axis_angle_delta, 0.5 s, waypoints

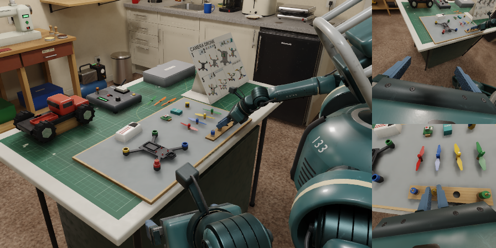R 502 -439 49, 69 6 -72, 8 -100 0, 15. L 303 282 268, 59 -56 -58, -69 -72 -1, 110. Base. Camera 126 634 674, 39 -78 -48, -89 -45 1

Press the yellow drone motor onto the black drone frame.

right position: 2.8 1.9 2.9; rotation: 0.00 -0.01 1.00 3.1; gripper: 0.0
base: 0.0 0.0 0.0
